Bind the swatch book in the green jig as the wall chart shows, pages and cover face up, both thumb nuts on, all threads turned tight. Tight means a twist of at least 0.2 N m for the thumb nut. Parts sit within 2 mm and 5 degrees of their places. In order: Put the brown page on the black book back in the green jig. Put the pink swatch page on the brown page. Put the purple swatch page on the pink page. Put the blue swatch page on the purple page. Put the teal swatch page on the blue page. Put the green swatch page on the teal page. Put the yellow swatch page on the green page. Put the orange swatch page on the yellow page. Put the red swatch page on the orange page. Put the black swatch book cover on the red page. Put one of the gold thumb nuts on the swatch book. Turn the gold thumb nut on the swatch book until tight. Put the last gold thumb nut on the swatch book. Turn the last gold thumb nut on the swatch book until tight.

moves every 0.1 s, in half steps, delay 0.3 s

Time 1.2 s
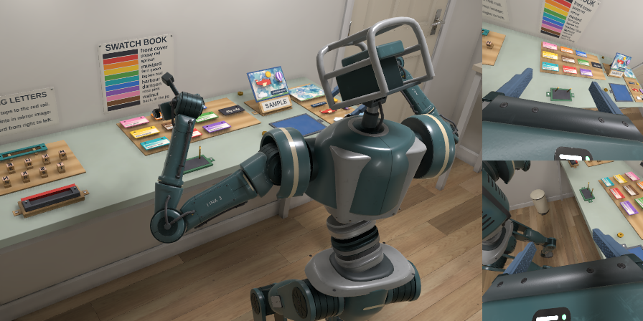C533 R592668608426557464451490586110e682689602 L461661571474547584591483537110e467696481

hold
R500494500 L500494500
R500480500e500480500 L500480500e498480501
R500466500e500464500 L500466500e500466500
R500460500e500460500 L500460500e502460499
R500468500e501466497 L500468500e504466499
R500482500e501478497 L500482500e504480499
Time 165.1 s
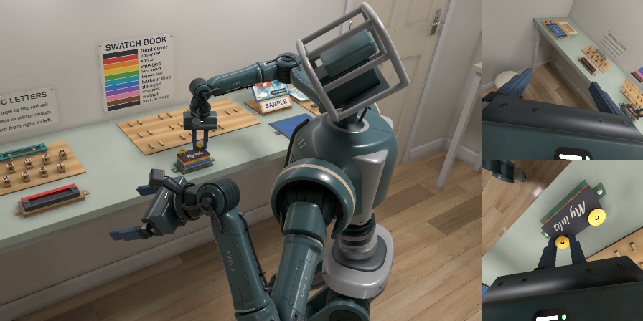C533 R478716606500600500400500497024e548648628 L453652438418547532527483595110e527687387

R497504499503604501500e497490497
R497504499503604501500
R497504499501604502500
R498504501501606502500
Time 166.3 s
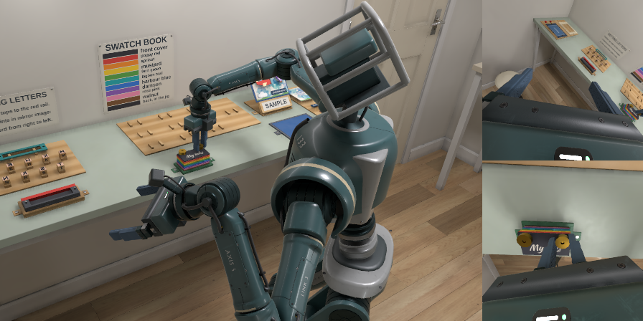C533 R478716606500600500565500576024e548644628 L453652438418547532527483595110e527686387

R500502500502604499500
R500502500502604499500
R500502500502606499500
R500502500502606499500e496488495
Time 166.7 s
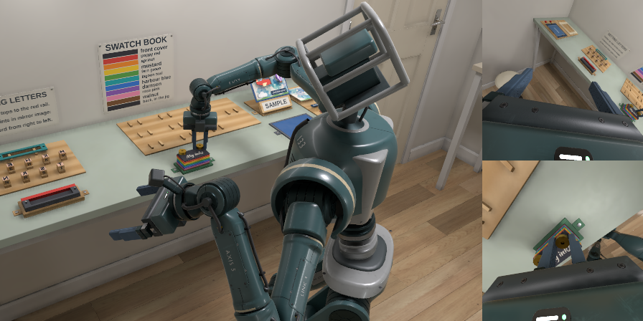C533 R478716606500600500600500496024e547642627 L453652438418547532527483595110e527686387

R500502500500588500500
R500502500500548500500
hold
hold
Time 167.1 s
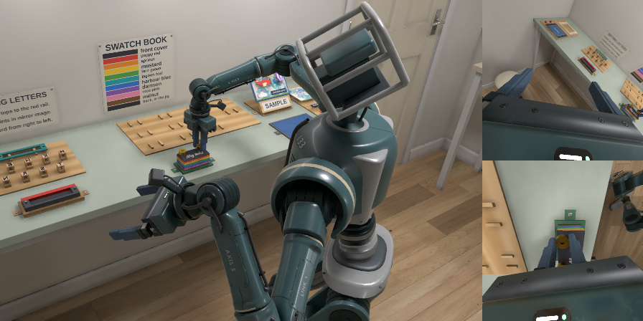C533 R477716606500600500567500426024e547640626 L453652438418547532527483595110e527686387

R500502500500498500512
hold
hold
hold
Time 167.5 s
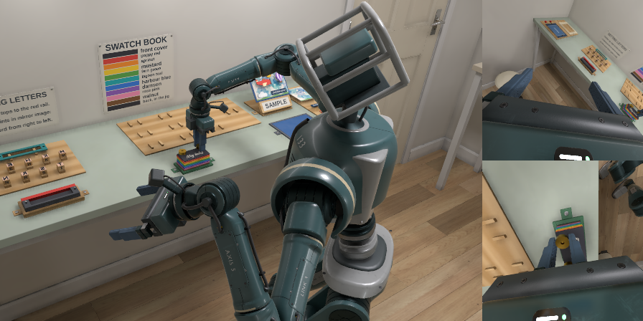C533 R477716606500600500557500418024e547639626 L453652438418547532527483595110e527686387

hold
R500498500500488500500
R500498500500470500500
R500498500500442500500
R500500500500414500500
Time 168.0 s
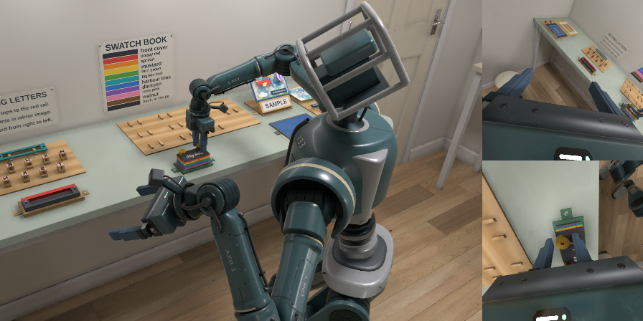C533 R477716606500600500558500418036e546640626 L453652438418547532527483595110e527686387

R500500500498400501500
R500500500497396499500
R500500500499396498500e500502500
R500500500500394500500
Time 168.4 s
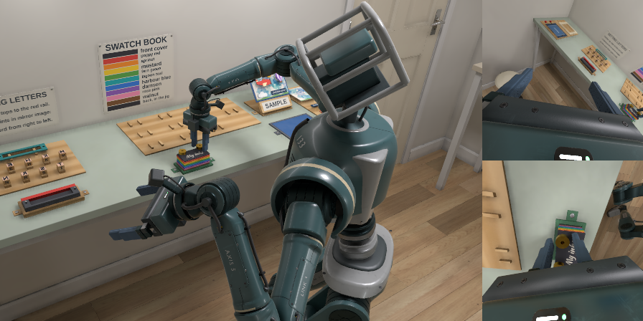C533 R477716606500600500581500442036e547641626 L453652438418547532527483595110e527686387

R500500500498394501500
R500500500498396501500
R500500500500396500500
R500500500499396498500
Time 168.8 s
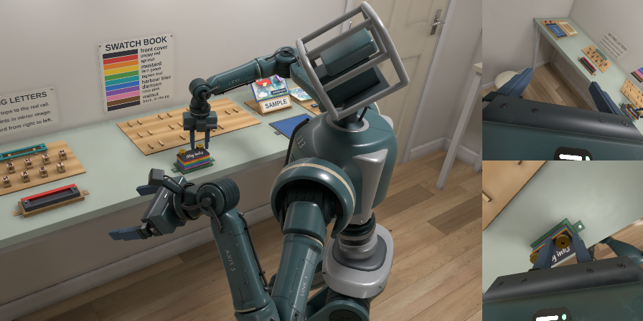C533 R477716606500600500596500528036e547642627 L452652438418547532527483595110e527686387

R500500500499396498500e500502500
R500502500498396501500
R500500500498396501500
R501500502499396498500
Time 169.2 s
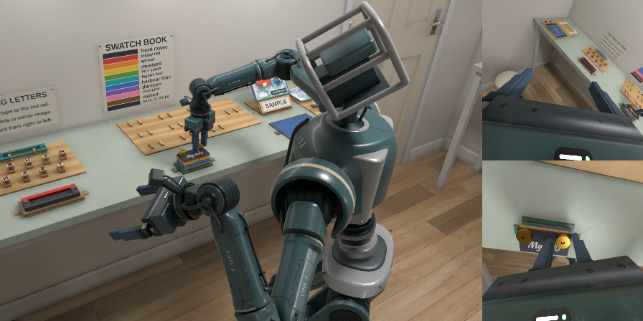C533 R478716606500600500547500588036e548644628 L453652438418547532527483595110e527686387

R500500500499394498500
R499500498498396501500e500500500
R500500500498396501500
R500500500500396500500
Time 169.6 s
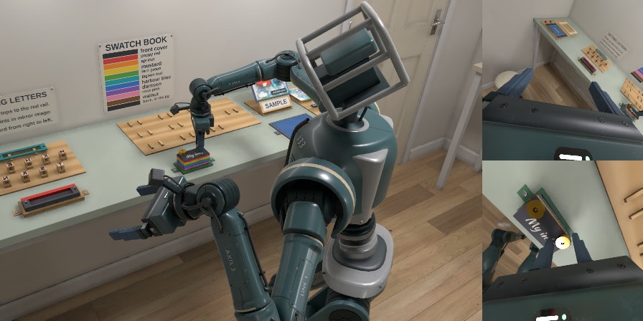C533 R478716606500600500469500595036e548646628 L453652438418547532527483595110e527686387

R500500500499396498500
R500500500497394499500
R500500500497396499500
R500500500500396500500e500500500
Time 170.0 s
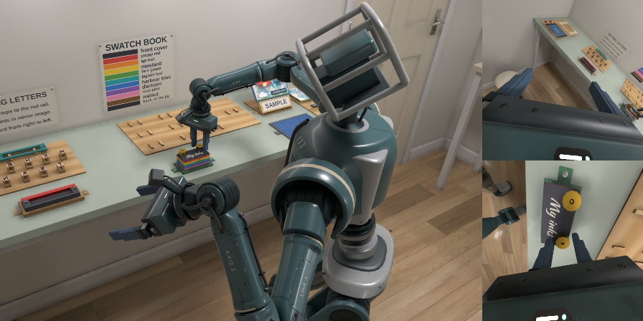C533 R478716606500600501410500544036e548646628 L453652438418547532527483595110e527686387

R500500500500396500500
R500500500497394499500
R500500500497394499500
R500500500500396500500
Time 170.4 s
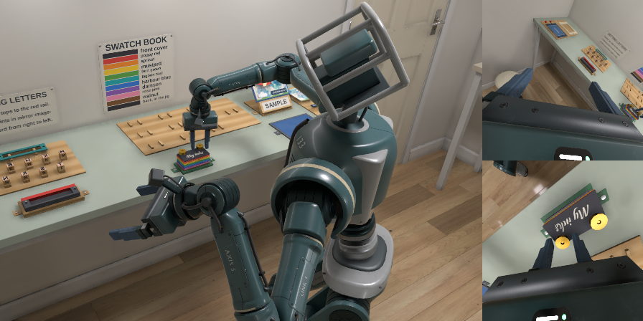C533 R478716606500600500403500476036e548648628 L453652438418547532527483595110e527686387

R500500500500396500500e500500500
R500500500499398498500
R500500500499432498500
R500500500500474500500
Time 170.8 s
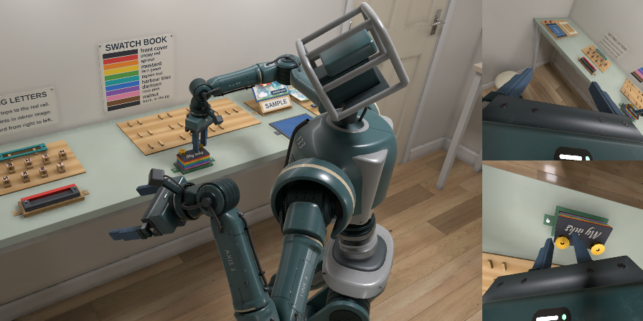C533 R478716606500600500450500413036e548649629 L453652438418547532527483595110e527686387

hold
R500500500500500500476
hold
hold
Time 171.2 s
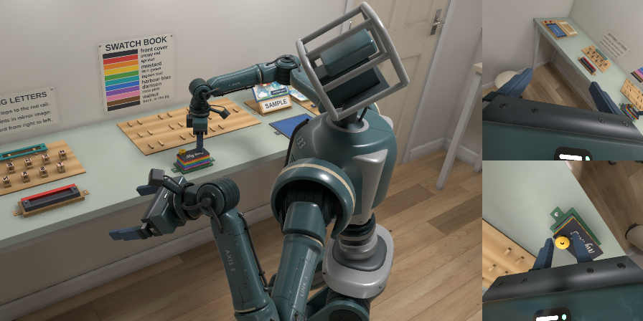C533 R478716606500600500508500400036e548649629 L452652438418547532527483595110e527686387

hold
hold
R500502500500512500500
R500504500500530500500
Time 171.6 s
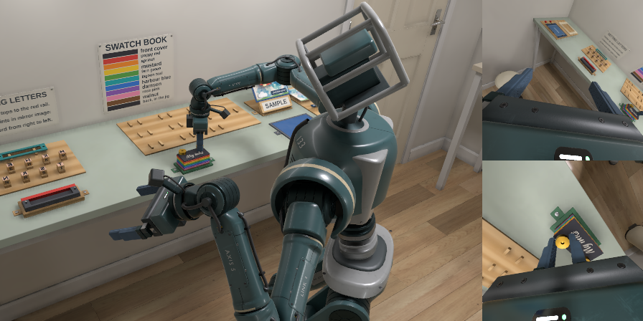C533 R478716606500600500509500400025e548649629 L453652438418547532527483595110e527686387

R500504500500560500500
R500504500501588502500e500496500
R500504500501600502500
R500504500502604499500
